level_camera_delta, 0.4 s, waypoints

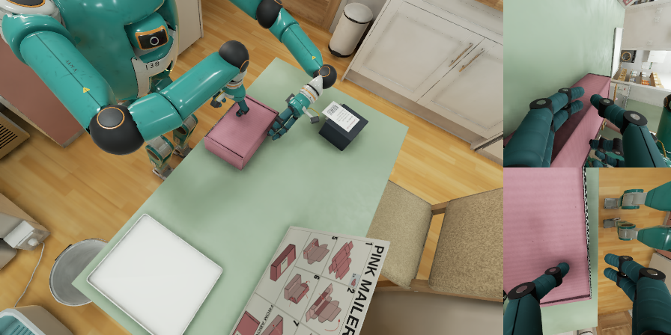R -6 625 514, -2 98 19, -84 -12 53, 51, tips 0 -35 145, 12 33 146, -12 32 146. L 138 639 433, -63 49 -60, -36 -87 -34, 9, tips 0 13 146, 12 -12 147, -12 -13 147. Base. Camera 717, 9 90 43, 99 -10 0

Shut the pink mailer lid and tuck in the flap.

R498489501500499501494t500506500i500498500m500498500 L527456519502473500521t500511500i500489500m500490500 B500500500
